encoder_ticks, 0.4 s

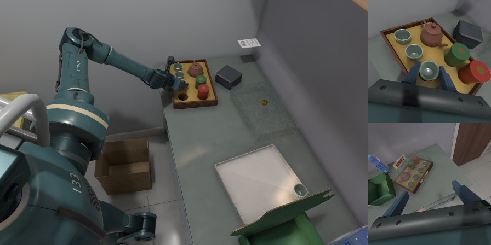R joints -8 89 26 132 -114 65 45, 455 -351 934, 77 2 -63, 3 -100 1, 110. L joints 69 112 -105 104 -159 37 99, 282 714 715, 42 64 -64, 83 -55 0, 46. Torso joints 217. Base. Camera 333 -112 1479, -2 61 -79, 100 7 2
1954,3059,2338,3551,757,2793,2557,110,2831,3324,854,3233,242,2472,3171,46,217,0,0,2048

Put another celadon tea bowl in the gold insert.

1954,3059,2338,3551,756,2793,2557,110,2837,3313,833,3223,222,2468,3194,41,217,0,0,2048
